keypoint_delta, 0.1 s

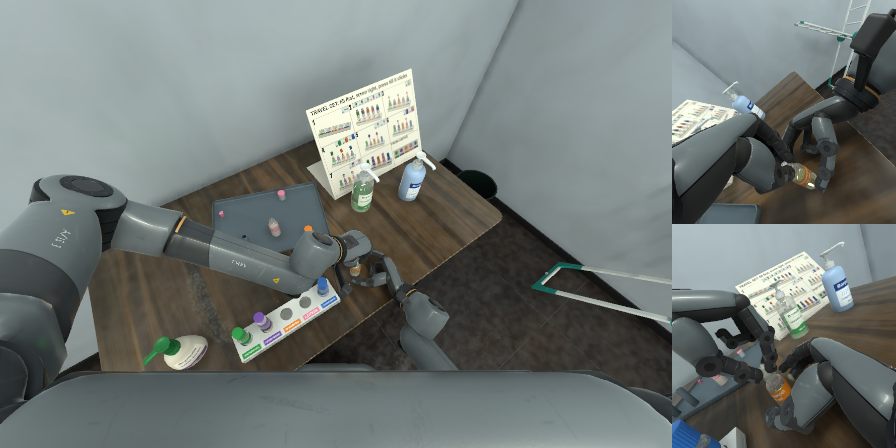R 63 687 301, -89 40 24, 26 -1 97, 54, tips 17 12 123, 27 82 125, 6 82 124, -13 40 66. L 55 638 299, 3 100 9, -77 8 -64, 3, tips 17 -37 123, 24 -56 124, 6 -57 125, -13 -42 59. Base. Head 0 57. Camera 727, 0 84 55, 100 0 0

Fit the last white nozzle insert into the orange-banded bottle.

R500500500501500505499500496t500500500i500500500m500500500r500500500 L500500500503500503497501497t501491498i500505499m500505498r500500500 B500500500
